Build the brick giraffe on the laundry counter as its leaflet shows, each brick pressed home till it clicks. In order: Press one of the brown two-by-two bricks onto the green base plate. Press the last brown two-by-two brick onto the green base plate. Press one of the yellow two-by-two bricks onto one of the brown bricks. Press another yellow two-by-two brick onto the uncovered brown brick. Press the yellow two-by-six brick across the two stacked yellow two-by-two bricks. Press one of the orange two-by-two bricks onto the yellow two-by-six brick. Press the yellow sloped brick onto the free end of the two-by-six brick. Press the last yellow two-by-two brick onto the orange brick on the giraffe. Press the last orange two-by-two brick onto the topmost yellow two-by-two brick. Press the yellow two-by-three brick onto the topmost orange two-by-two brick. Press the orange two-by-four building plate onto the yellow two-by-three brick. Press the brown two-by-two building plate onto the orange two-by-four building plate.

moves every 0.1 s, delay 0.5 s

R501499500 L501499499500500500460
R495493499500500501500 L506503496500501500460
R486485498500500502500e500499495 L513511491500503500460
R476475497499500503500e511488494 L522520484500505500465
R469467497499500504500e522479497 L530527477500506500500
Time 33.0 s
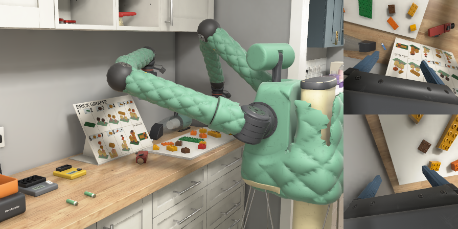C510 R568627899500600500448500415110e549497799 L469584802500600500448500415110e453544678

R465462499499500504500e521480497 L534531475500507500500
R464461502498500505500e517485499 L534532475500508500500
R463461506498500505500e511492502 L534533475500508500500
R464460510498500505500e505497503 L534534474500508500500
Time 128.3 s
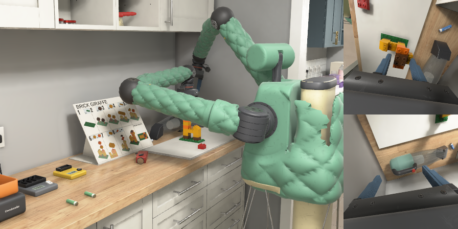C510 R532587907483598494449486415110e565483795 L521608832500600500416500555050e459564724

L515490459e492499478
L514493462e492500478
L511495470
L508496478
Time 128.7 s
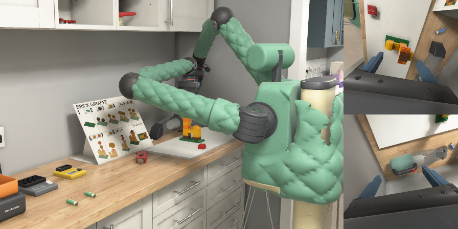C510 R532588908483598494449486415110e565483795 L523597827500600500416500555098e459558721

L505497487
hold
hold
hold
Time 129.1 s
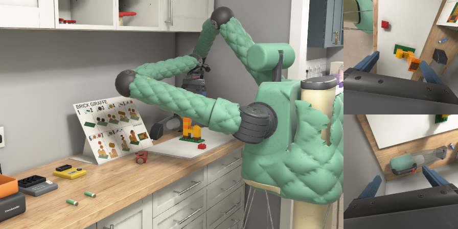C510 R532587907483598494449486415110e565483795 L529593811499600500416499555110e457554711

hold
hold
hold
hold
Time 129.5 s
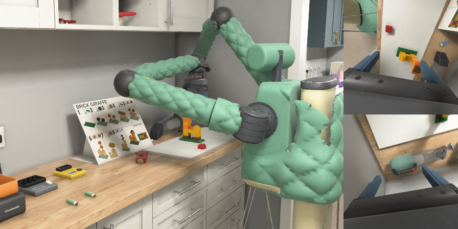C510 R532587907483598494449486415110e565483795 L530592807500600500416500555110e456554708

hold
hold
hold
hold
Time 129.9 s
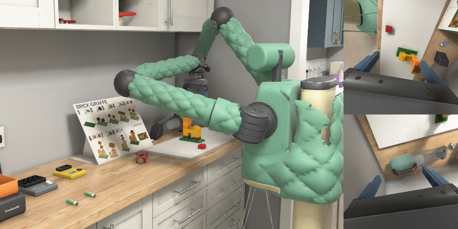C510 R532587907483598494449486415110e565483795 L530592807500600500416500555110e456554708

hold
hold
hold
hold
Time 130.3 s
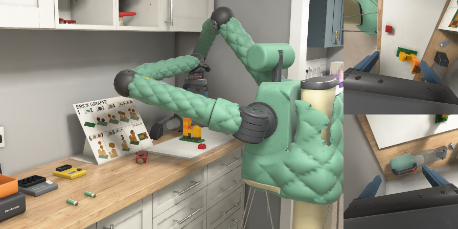C510 R532587907483598494449486415110e565483795 L530592807500600500416500555110e456554708

done
